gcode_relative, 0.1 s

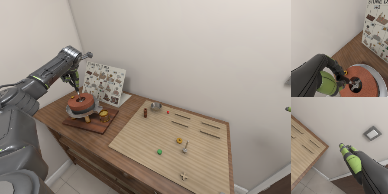R 514 -278 327, -1 0 -100, 100 9 -1, 30, tips 56 104 74, 27 144 96, 4 154 102, -18 145 97, -40 123 85. L 456 701 268, 0 1 -100, -6 -100 -1, 10, tips 15 -34 124, 23 -59 125, 6 -61 125, -10 -43 56, -22 -42 51. Base. Head 28 36. Camera 101 42 624, 72 38 -58, 47 -89 0

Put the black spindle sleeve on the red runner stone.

T1 G91 G1 X0.0 Y0.0 Z0.0 A0.0 B0.0 C0.0 S29.6
T2 G91 G1 X-0.3 Y0.1 Z-3.5 A0.0 B0.0 C0.0 S0.0
T2 M100 (index) 0.9 -1.2 0.2
